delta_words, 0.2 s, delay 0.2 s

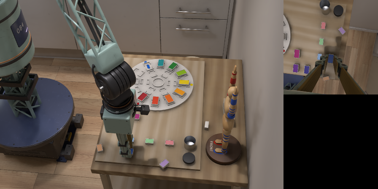R -120 1084 718, 0 100 0, -14 0 -99, 23. Camera 1129, -5 75 66, 100 6 0

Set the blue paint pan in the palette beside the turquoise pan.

R right 9 up 27 away 50 cw 7 close 6
